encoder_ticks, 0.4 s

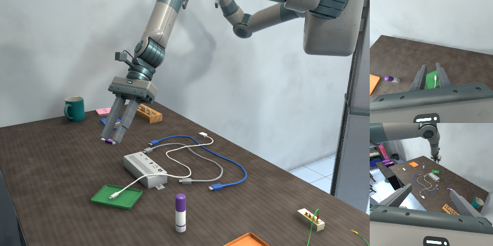R joints 62 27 -27 108 -78 89 -18, 560 -36 1288, -5 85 -53, 100 3 -5, 128. L joints 105 6 133 92 130 8 -65, 587 721 992, 17 65 -74, 96 -26 -1, 32. Torso joints 813. Camera 129 1504 1369, 29 -89 -36, -95 -31 0
2748,2354,1745,3279,1158,3065,1843,128,3238,2114,3564,3100,3522,2141,1308,32,813

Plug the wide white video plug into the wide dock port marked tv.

2740,2356,1743,3281,1155,3061,1838,128,3227,2113,3562,3095,3525,2146,1315,32,849
